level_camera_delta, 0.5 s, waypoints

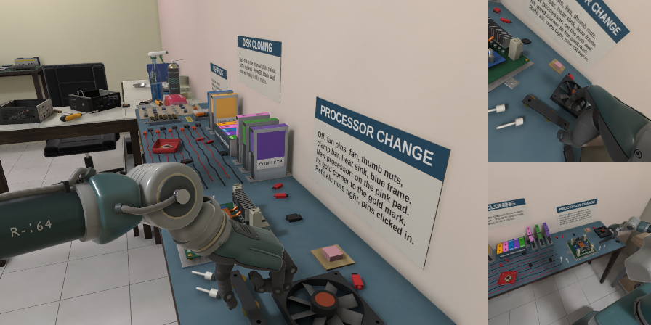R 9 367 398, 5 100 2, 93 -5 37, 51, tips 15 14 125, 24 79 126, 6 80 126, -10 40 66, -21 40 59. Base. Camera 429, 0 38 92, 100 1 0

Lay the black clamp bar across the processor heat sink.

R501505494500504500492t500506500i500494500m500493500r500500499l500500500
